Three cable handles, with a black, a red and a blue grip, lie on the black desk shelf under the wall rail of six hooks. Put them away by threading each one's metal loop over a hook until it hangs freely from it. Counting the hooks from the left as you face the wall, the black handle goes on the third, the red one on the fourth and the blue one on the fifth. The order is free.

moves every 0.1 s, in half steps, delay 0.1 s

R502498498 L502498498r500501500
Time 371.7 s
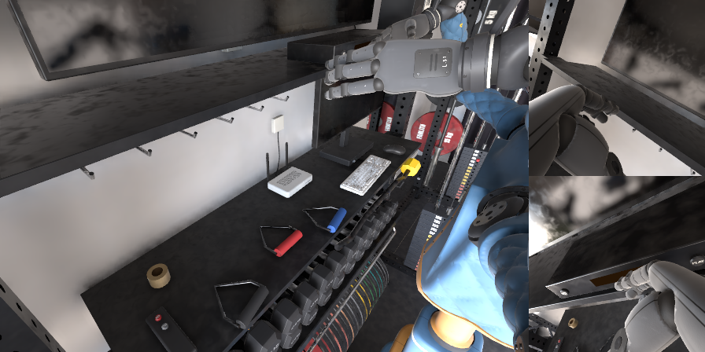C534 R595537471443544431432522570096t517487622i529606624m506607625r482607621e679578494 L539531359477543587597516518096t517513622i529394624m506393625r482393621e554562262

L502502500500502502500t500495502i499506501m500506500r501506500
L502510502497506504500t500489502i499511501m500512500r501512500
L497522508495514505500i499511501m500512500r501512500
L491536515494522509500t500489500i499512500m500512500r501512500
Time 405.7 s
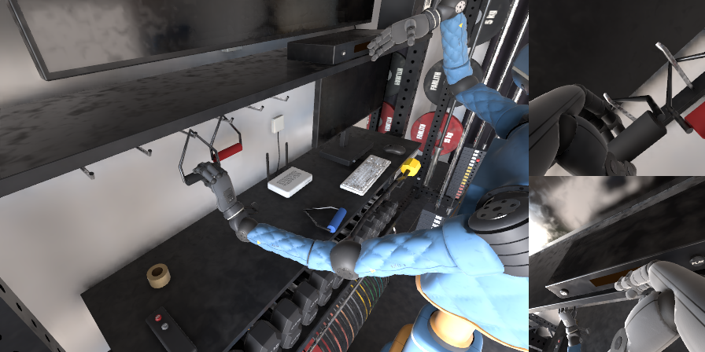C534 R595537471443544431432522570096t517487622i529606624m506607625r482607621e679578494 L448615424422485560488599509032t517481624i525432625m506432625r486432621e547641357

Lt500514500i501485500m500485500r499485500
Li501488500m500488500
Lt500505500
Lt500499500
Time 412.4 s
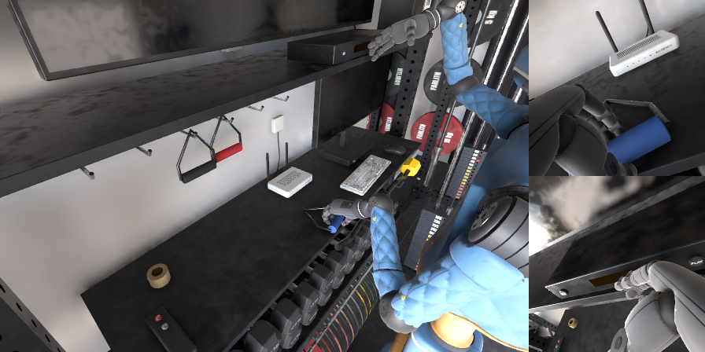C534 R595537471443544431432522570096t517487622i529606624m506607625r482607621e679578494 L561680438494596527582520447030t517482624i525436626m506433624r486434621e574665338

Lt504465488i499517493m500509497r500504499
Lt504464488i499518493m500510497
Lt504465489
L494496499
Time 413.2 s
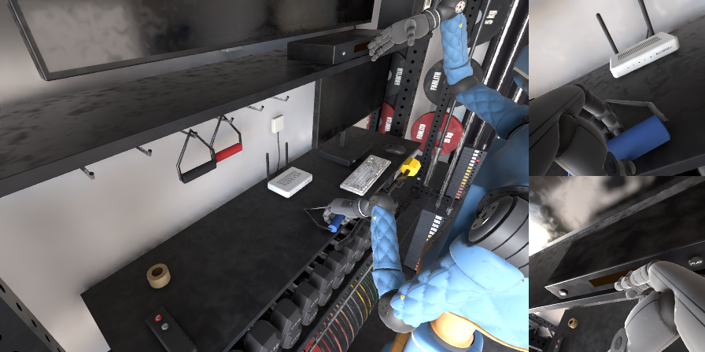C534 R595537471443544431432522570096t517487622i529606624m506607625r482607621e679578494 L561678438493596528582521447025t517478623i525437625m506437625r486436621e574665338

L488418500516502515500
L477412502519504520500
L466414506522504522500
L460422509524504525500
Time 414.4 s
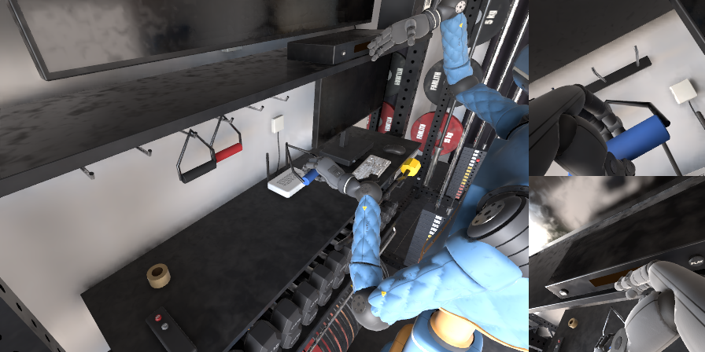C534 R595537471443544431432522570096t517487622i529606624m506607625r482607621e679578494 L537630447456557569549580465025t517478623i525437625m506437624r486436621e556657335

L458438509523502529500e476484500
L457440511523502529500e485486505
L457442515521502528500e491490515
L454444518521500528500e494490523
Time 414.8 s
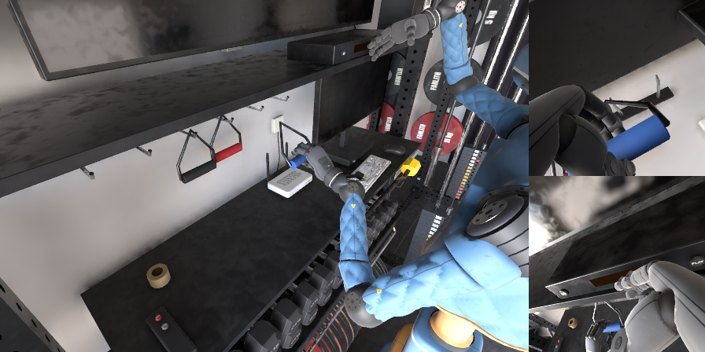C534 R595537471443544431432522570096t517487622i529606624m506607625r482607621e679578494 L526616450447534578530593480025t517478623i525437625m506437624r486437621e552654336

L448452529522500526500e497490538
L444458539518500524500e499486551
L450468540513498519500e495480550
L462476532510498514500
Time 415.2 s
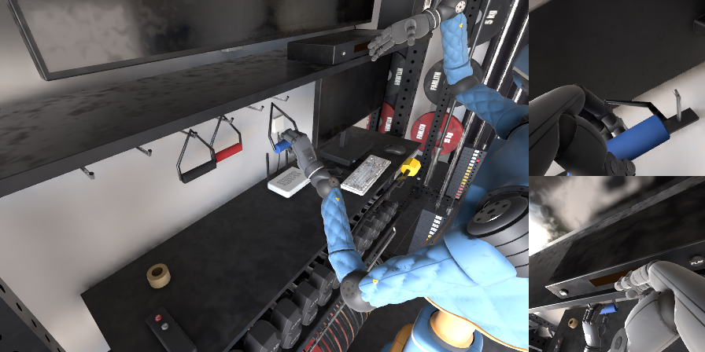C534 R595537471443544431432522570096t517487622i529606624m506607625r482607621e679578494 L514606458443512581512599493025t517478623i525437625m506437624r486437621e551652343

L476484520506500509500
L486488510505500505500
hold
L501494496
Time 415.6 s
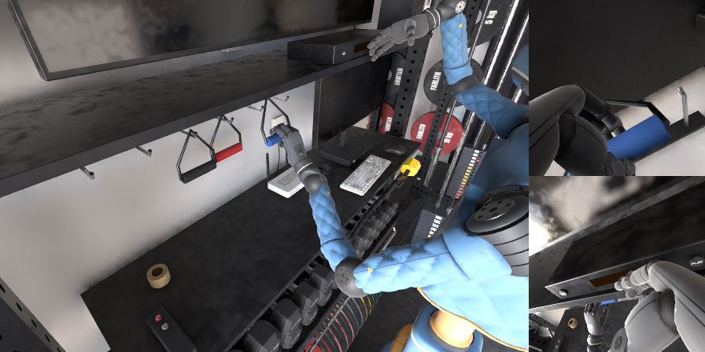C534 R595537471443544431432522570096t517487622i529606624m506607625r482607621e679578494 L509603464442505581505600498025t517478623i525437625m506437624r486437621e549647349

hold
hold
L496496501502500502500
L486496508
L476496520502500502500
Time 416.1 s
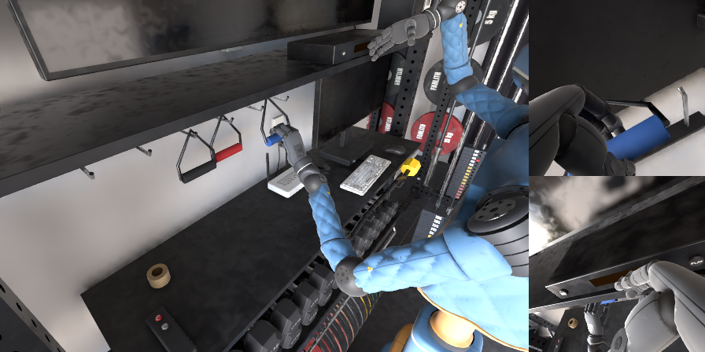C534 R595537471443544431432522570096t517487622i529606624m506607625r482607621e679578494 L509603464442504581505600498025t517478623i525437625m506437624r486437621e548647350

L468496529503500505500
L461496534503500507500
L459500535503500507500
L464512528505500507500
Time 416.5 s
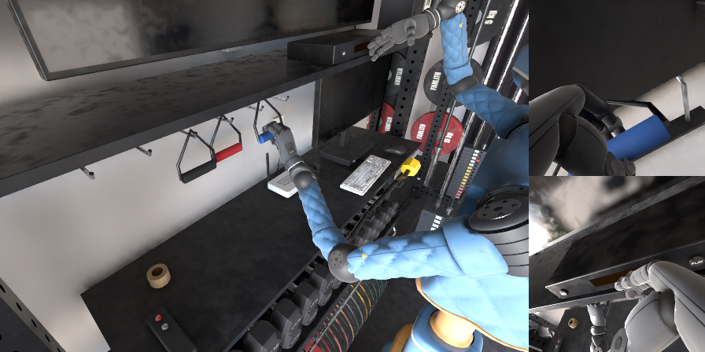C534 R595537471443544431432522570096t517487622i529606624m506607625r482607621e679578494 L501603471442501581502600500025t517478623i525437625m506437624r486437621e544639356

L474524518507500507500
L488528508505502505500
L498528500505502505500
L503526494
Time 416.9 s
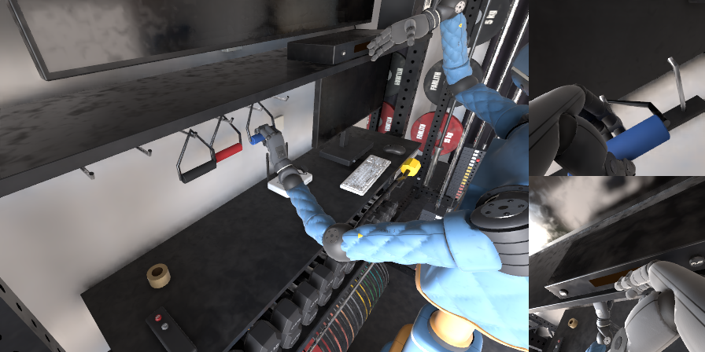C534 R595537471443544431432522570096t517487622i529606624m506607625r482607621e679578494 L495609476443494582496600504025t517478623i525437625m506437624r486437621e543632364

L503520494502498502500
L503514494502498502500
L503506494
hold
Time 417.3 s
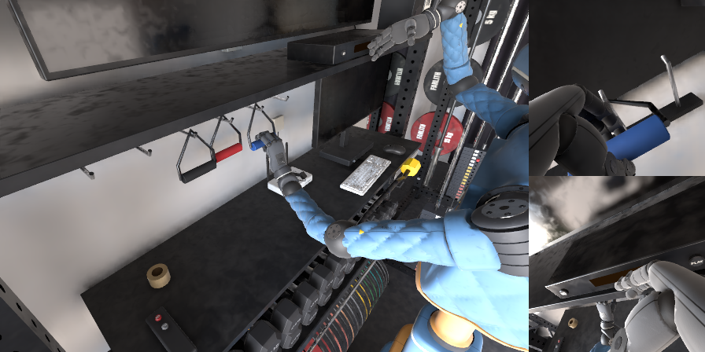C534 R595537471443544431432522570096t517487622i529606624m506607625r482607621e679578494 L495614476443491581494600507025t517478623i525437625m506437624r486437621e545632366

hold
L501498494t503474493i499514496m500508497
Lt501491499i500505499m500503499r500501500
Lt500501500i500499500m500499500r500499500
Lt500501500i500499500m500499500r500499500
Lt500501500i500498500m500498500r500498500
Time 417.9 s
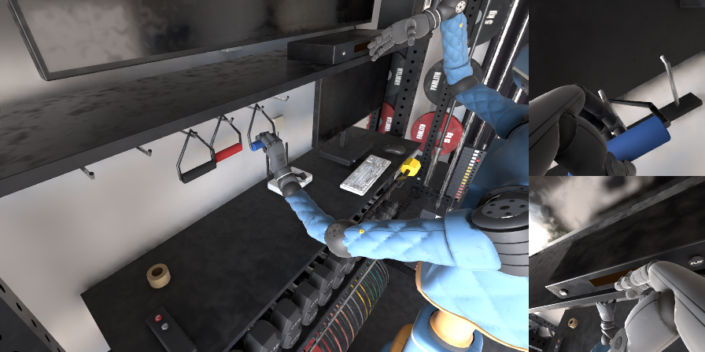C534 R595537471443544431432522570096t517487622i529606624m506607625r482607621e679578494 L495614476442491581494600507028t517480624i525436625m506435624r486436621e545632366

Lt500501500i500498500m500498500r500497500
Lt500504500i501493500m500493500r499493500
Lt500509499i501488499m500488500r499489500
Lt500513499i502484500m500484500r499485500
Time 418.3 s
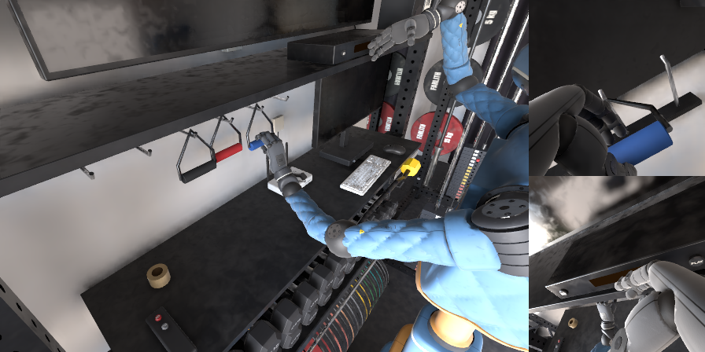C534 R595537471443544431432522570096t517487622i529606624m506607625r482607621e679578494 L495615476442491581494600507036t517483624i526431625m506431624r485430621e545632366

Lt500511500i501485500m500485500r499485500
Lt500505500
hold
Lr500498500
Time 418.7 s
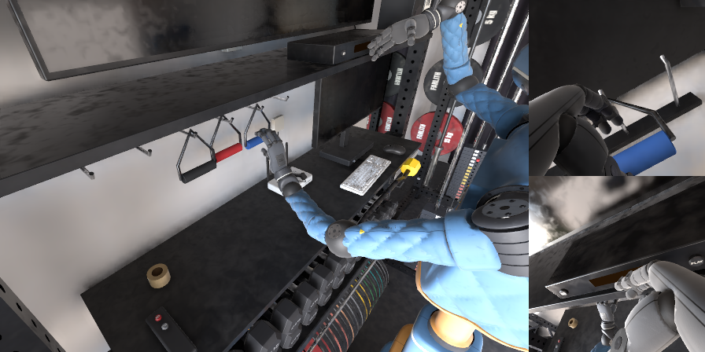C534 R595537471443544431432522570096t517487622i529606624m506607625r482607621e679578494 L495615476442491581494600507064t516494623i527414625m506414624r484414621e545632366

L506498491
L511498482
L518500469
L528502458
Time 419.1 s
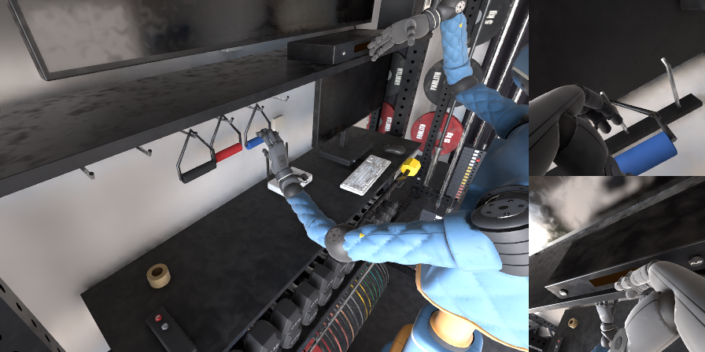C534 R595537471443544431432522570096t517487622i529606624m506607625r482607621e679578494 L497615474442491581494600506064t516494623i527414625m506413624r484413621e544633364

L540500448498500498500
L547498443497500495500
L553496443493500493500
L557496445492500490500e525550440
